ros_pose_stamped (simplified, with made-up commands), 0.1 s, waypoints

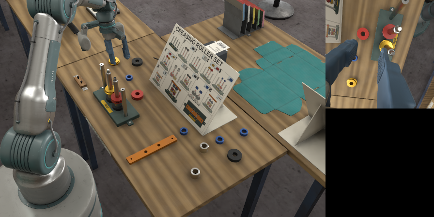R 540 286 218, -5 -19 -98, -96 27 0, 46. Base. Camera -122 -680 1111, 49 50 -71, 72 -70 0
pose: {position: {x: 0.5404, y: 0.2864, z: 0.2178}, orientation: {x: 0.599, y: -0.794, z: 0.060, w: 0.078}}
gripper: {position: 0.0462}
base: {forward: 0.0000, left: 0.0000, turn_left: 0.000}

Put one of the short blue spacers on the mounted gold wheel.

pose: {position: {x: 0.5736, y: 0.3115, z: 0.1863}, orientation: {x: 0.598, y: -0.796, z: 0.060, w: 0.072}}
